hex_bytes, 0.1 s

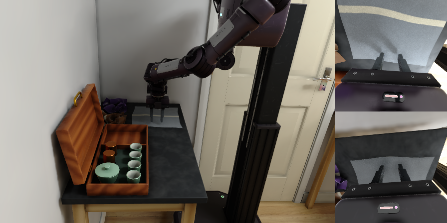R -30 572 1348, 0 100 0, 100 0 8, 40. L -21 572 1154, 0 100 0, 100 0 9, 39. Base. Camera 600, 3 41 91, 100 -6 0

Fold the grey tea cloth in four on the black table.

80380582A800800800A2E804800832800800800A6B800800800
